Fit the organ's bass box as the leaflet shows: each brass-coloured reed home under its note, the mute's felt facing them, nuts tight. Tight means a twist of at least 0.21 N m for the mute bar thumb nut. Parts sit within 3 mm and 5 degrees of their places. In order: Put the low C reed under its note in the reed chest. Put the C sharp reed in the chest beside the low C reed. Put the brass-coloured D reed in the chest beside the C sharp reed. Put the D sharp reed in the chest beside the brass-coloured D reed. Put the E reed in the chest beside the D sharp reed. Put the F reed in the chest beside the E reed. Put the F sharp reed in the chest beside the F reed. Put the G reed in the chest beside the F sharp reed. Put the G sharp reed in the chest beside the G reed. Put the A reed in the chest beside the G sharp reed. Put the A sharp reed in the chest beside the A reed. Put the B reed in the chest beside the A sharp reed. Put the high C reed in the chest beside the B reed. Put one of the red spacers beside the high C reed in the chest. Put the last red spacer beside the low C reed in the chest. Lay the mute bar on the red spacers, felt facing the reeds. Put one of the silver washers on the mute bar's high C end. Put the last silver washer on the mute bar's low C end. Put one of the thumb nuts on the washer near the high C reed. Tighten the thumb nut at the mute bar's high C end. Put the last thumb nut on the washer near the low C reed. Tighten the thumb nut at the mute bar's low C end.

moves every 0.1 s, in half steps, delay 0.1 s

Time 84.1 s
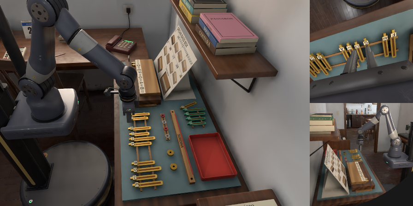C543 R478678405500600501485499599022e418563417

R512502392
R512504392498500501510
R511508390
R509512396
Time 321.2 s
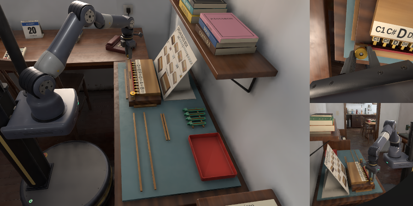C543 R462685556500600500543500410029e419593491

R499498498499610498500
R499498498499610498500
R499498498502608499500
R498498496502606499500
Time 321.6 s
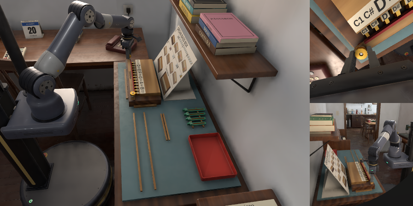C543 R462685557500600500463500407029e419593491

R498498496500608500500
R498498496500610500500
R498498496499608498500
R498498496499608498500
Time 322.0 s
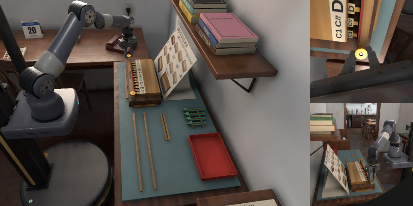C543 R462685557500600500407500464029e419593491

R498498496500608500500
R498498496500606500500
R498498496500608500500
R497498497501610497500
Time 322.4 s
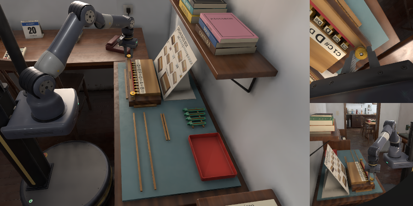C543 R462685557500600500410500544029e419593491

R497498497499608498500
R497498497500606500500
R497498497500606500500
R497498497502606499500
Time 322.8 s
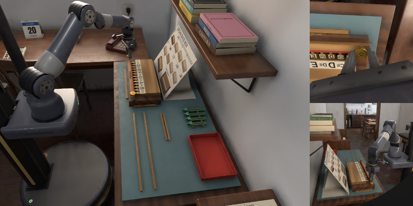C543 R462685556500600500472500596029e419593491

R497498497502608499500
R497498497500606500500
R497498497500608500500
R497498497500608500500
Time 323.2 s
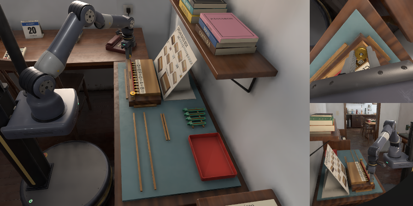C543 R462685556500600500550500586029e419593491

R497498497500608500500
R497498499501610497500
R497498499501608497500
R497498499502606499500
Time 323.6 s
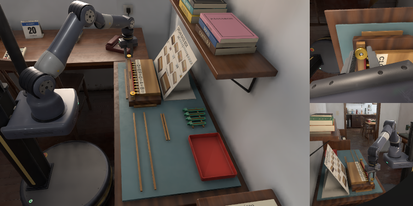C543 R462685556500600500598500521029e419593491

R497498499500600500500
R497498499500562500500
R497498499500522500500
hold
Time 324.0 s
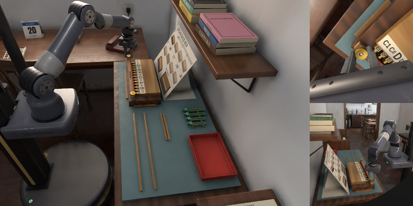C543 R462685556500600500593500464029e419593491

hold
R497498499500488500510
R497498499500470500507
R497498499500438500500
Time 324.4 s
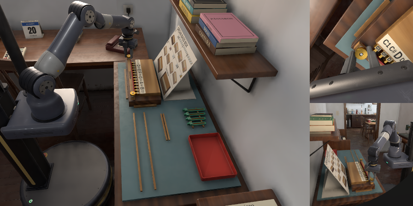C543 R462685556500600500595500470033e419593491

R501498497500408500500
R501498497500396500500
R498498496501394502500
R498498496501392502500
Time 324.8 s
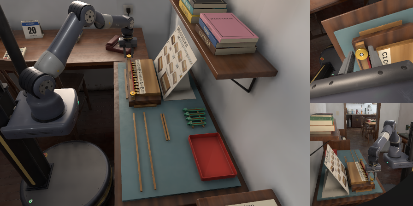C543 R462685556501600500593500537036e419593491

R499498498500392500500
R499498498500392500500
R499498498498394501500
R499498498498392501500
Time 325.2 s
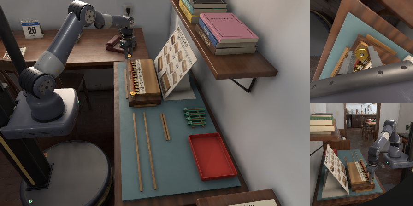C543 R462685556501600500536500593036e419593491

R499498498501392502500
R499498498501392502500
R499498498500392500500
R497498499500392500500
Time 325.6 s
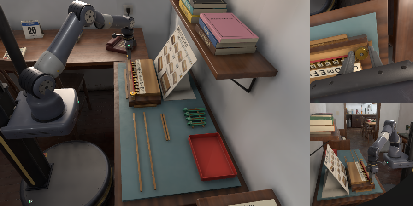C543 R462685556500600500456500590036e419593491

R499498498498394501500
R499498498498394501500
R499498498500392500500
R498498496501392502500
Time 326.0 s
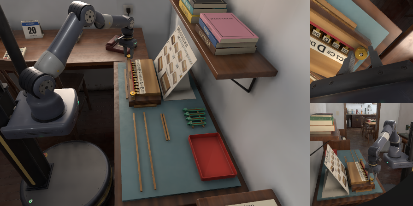C543 R462685556500600500404500529036e419593491

R498498496498392501500
R499498498500392500500
R497498499500392500500
R499498498500392500500
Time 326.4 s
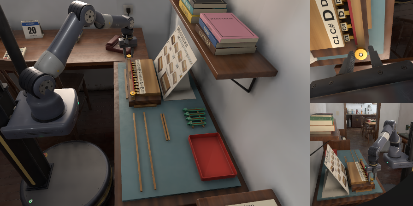C543 R462685556500600500414500450036e419593491

R499498498500392500500
R499498498498392501500
R499498498498392501500
R499500498501394502500
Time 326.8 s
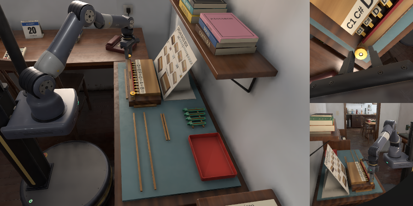C543 R462685556501600500478500402036e419593491

R499498498501390502500
R499498498500392500500
R499498498500402500489
R499498498500450500500
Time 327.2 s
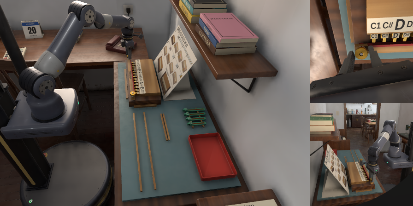C543 R462685556500600500556500417036e419593491

R499498498500506500500
R499498498500558500500
R499498498502592499500
R499498498502606499494
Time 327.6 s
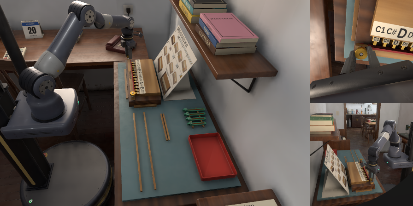C543 R462685556500600500543500410029e419593491

R499498498500610500500
R499498498500606500500
R499498498499608498500
R498498496499610498500
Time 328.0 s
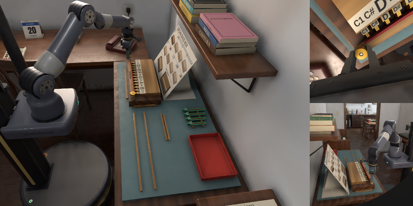C543 R462685557500600500464500407029e419593491

R498498496501610497500
R498498496502606499500
R498498496500608500500
R498498496500608500500
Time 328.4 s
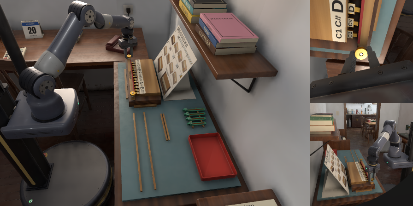C543 R462685557500600500407500464029e419593491

R498498496499610498500
R498498496499608498500
R498498496500608500500
R497498497502608499500
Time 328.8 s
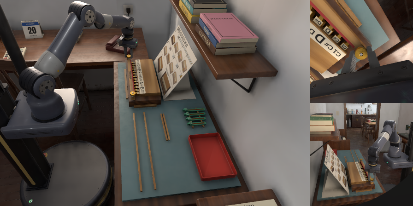C543 R462685557500600500410500543029e419593491

R497498497499610498500
R497498497500610500500
R497498497500606500500
R497498497500610500500
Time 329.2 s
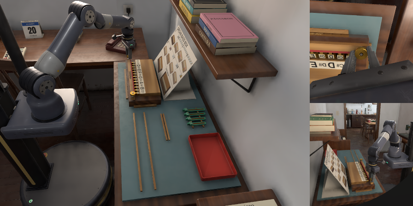C543 R462685556500600500471500596029e419593491

R497498497502610499500
R497498497501608497500
R497498497499606498500
R497498497500606500500
